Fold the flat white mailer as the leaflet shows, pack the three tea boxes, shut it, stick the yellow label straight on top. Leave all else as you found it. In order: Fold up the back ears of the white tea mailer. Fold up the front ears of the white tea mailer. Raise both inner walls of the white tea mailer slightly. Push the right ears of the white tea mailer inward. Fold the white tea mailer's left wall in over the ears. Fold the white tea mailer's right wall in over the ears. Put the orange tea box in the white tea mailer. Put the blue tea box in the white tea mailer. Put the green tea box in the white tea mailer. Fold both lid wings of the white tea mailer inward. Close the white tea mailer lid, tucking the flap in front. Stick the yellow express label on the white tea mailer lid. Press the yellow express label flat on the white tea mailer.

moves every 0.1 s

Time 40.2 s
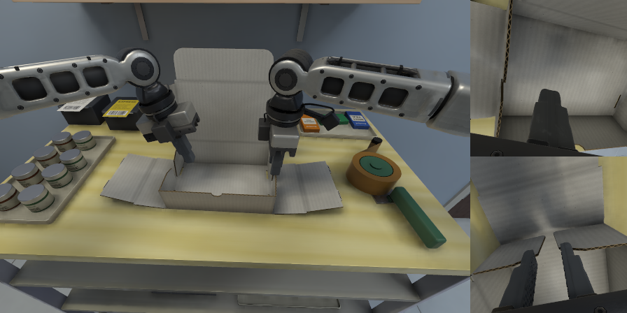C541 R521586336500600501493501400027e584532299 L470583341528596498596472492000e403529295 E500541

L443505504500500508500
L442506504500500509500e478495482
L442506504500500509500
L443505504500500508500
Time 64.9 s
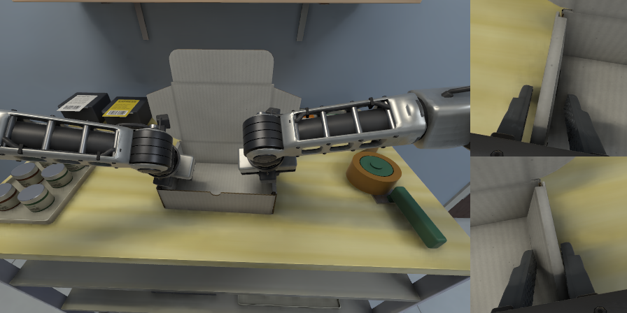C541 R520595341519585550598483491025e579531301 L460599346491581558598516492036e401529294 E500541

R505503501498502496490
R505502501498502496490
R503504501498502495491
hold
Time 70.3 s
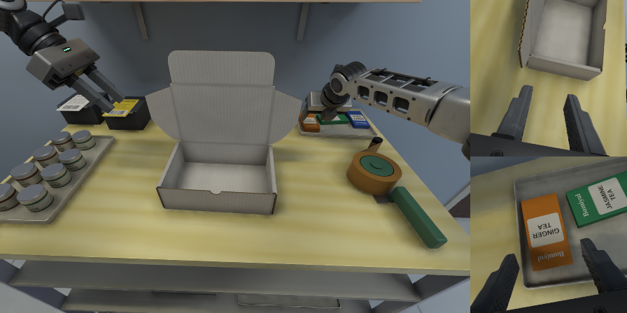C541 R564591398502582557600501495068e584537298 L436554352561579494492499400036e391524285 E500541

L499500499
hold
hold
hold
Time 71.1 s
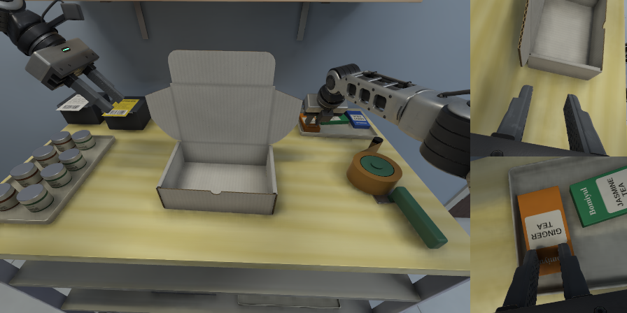C542 R564597400501587550600501496018e574540302 L436554352561579494492499400036e391524285 E500541

R500505500
R500502500
hold
hold
R503501500
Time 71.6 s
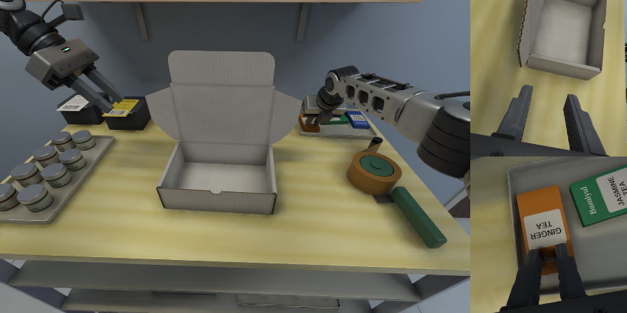C541 R564597401501586550600501496018e573541302 L436554352561579494492499400036e391524285 E500541

R505501500
R507501500
R506501500
R504501500
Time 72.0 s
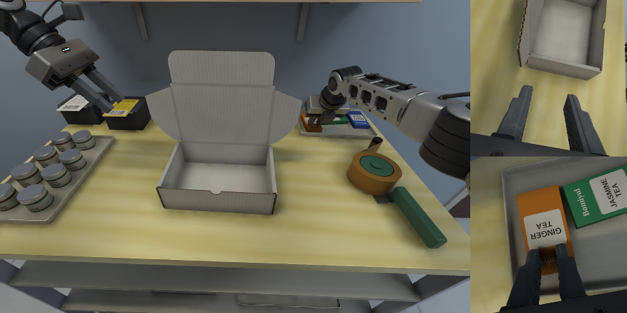C541 R566597401501586550600501496018e574541302 L436554352561579494492499400036e391524285 E500541

hold
R500497500
R500493499500500500540
R499487495500500500540
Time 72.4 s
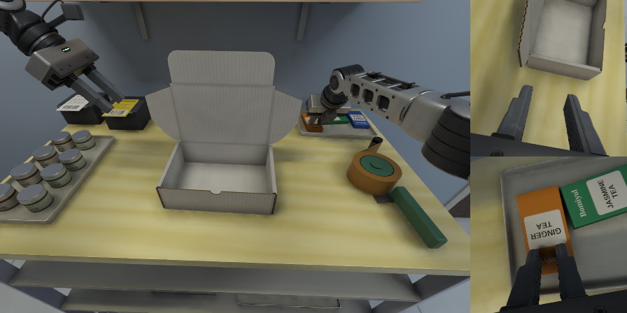C542 R566596400501587550600501496027e575540301 L436554352561579494492499400036e391524285 E500541

R499485490500500500540
R500490492500500500511
hold
hold
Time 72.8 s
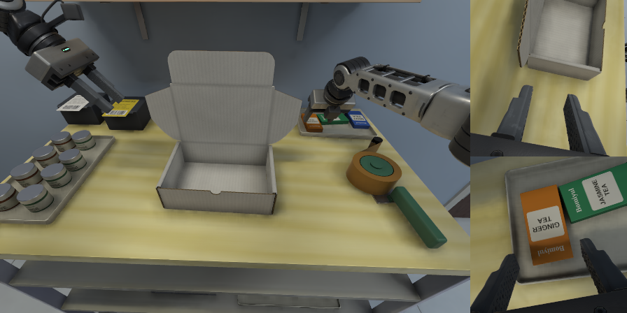C541 R566592397502586550600501496068e581537300 L436554352561579494492499400036e391524285 E500541

hold
hold
hold
R500510504500501500497
R501519508500501500496
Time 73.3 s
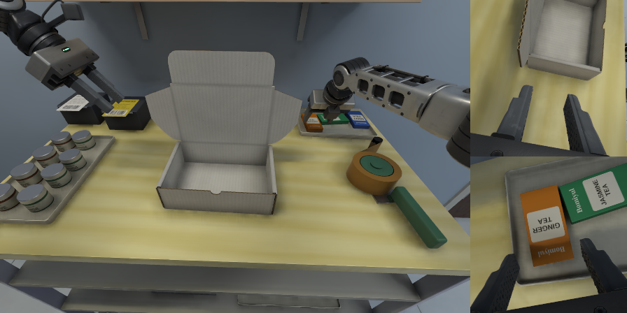C541 R566593398502587550600501495066e579538300 L436554352561579494492499400036e391524285 E500541

R501522507
R501518504
R501510502
R500504501
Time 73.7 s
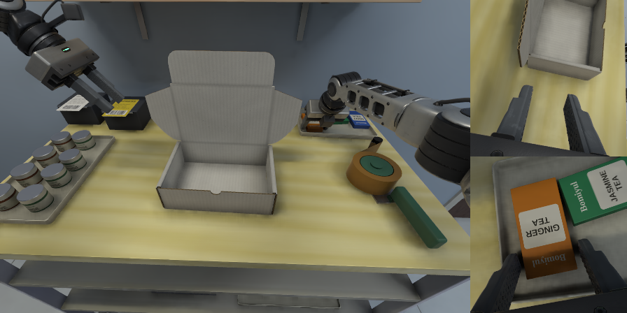C541 R567601400502587550600501495064e573543302 L436554352561579494492499400036e391524285 E500541

hold
hold
R500500500500500500497
hold
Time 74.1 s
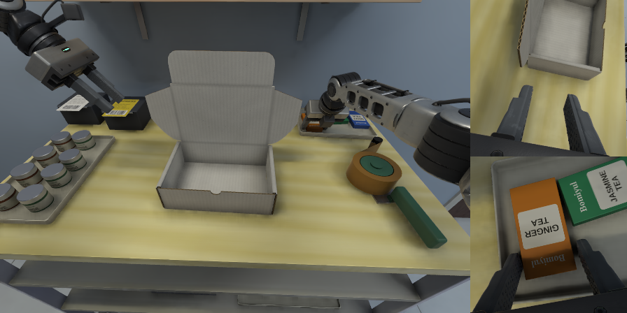C541 R567601400502587550600501495061e573543302 L436554352561579494492499400036e391524285 E500541

R500500500500500500497
hold
R500500500500500500497
hold
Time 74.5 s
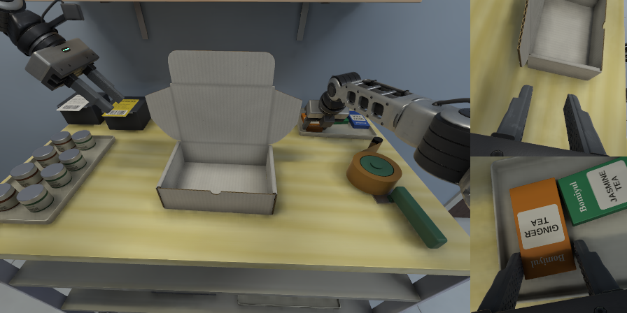C541 R567601400502587550600501495055e573543302 L436554352561579494492499400036e391524285 E500541

R500500500500500500497
hold
R500500500500500500497
hold
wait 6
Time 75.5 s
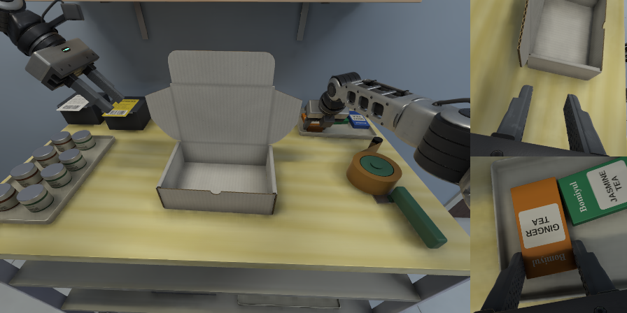C541 R567601400502587550600501495051e573543302 L436554352561579494492499400036e391524285 E500541

R500484498
R499468494e520479497
R497459485
R493459475
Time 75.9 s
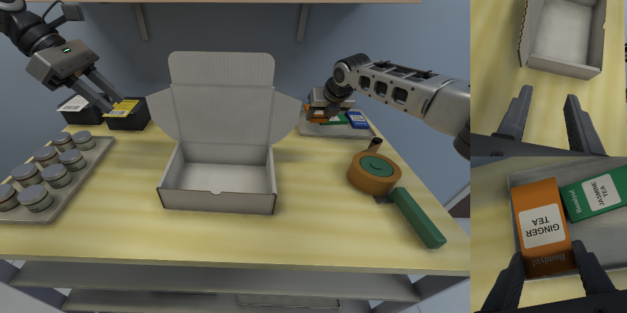C541 R565588396502586550600500495051e581536299 L436554352561579494492499400036e391524285 E500541

R490463465499500501500
R487468456 L500500500
R487476448498501501500
R489485442496501501500e531486476
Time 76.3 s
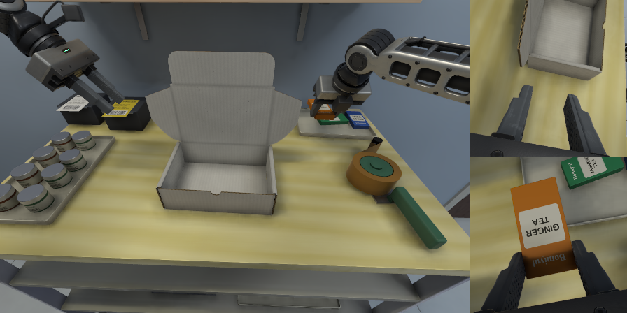C541 R560575376502587549600501494051e598528290 L436554352561579494492499400036e391524285 E500541

R491492439494501502500
R493497438493501502500
R494499437494500502500
R494501437494500502500
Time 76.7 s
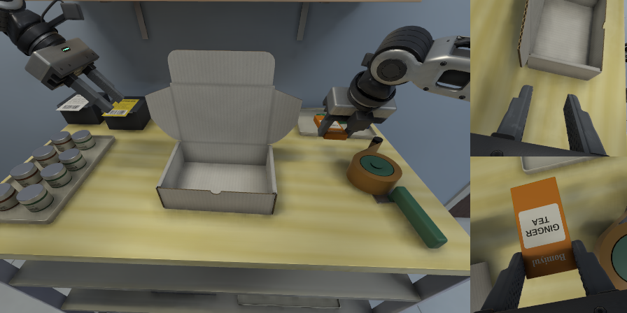C541 R557573348500591541600503493051e610525279 L436553352561579494492499400036e391524285 E500541

R487501440493501502500e514496482
R475500446493501502500
R461500461494501502500
R448500481495501502500
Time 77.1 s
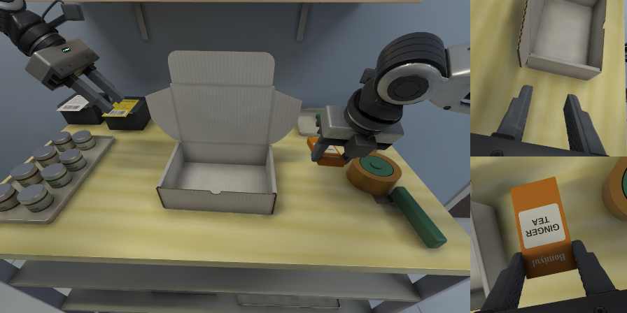C541 R544574329498594533599506491051e612523276 L436554352561579494492499400036e391524285 E500541

R439500496496500501500
R436500501e450490541
R436500503
R437499503
